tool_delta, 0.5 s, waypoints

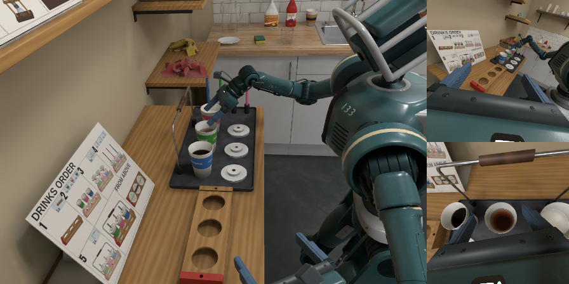R -49 658 1144, -72 69 -9, -12 0 99, 100. L 75 497 383, -37 16 91, 92 0 38, 110. Base. Camera 827, -3 57 82, 100 5 0

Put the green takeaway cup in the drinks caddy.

R465500552500500500500 L500500500 B500500500
